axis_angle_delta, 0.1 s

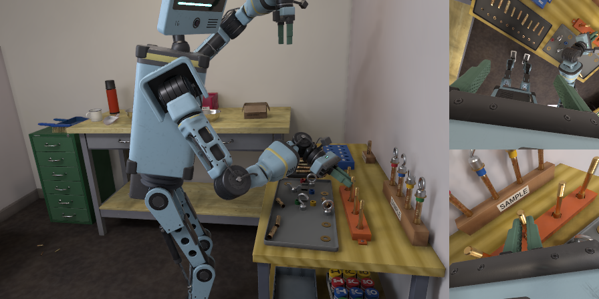R 559 -371 87, 59 -66 -47, -74 -67 0, 10. L 453 26 536, 1 0 -100, 0 -100 0, 110. Base. Camera 72 -1334 558, 8 95 -31, 99 -10 -6

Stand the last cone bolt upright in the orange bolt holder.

right position: 0.0 0.0 -0.1; rotation: 0.49 0.86 0.13 0.1; gripper: 2.7
left position: 0.0 0.0 0.0
base: 0.0 0.0 0.0
